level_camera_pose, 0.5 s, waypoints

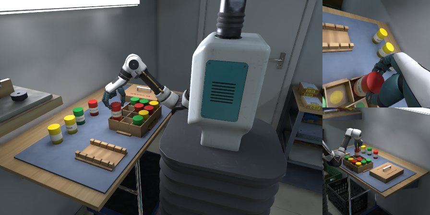R -217 465 910, 0 100 0, -93 0 -36, 43, tips 15 16 124, 24 74 125, 6 74 125, -10 42 56, -22 42 51. Base. Camera 603, 0 46 89, 100 -1 0
R446616478500600500407500464043t500500500i500500500m500500500r500500500l500500500 B500500500

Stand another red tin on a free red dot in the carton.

R446629478500600500407500464028t501518497i499491498m500492498l501500500
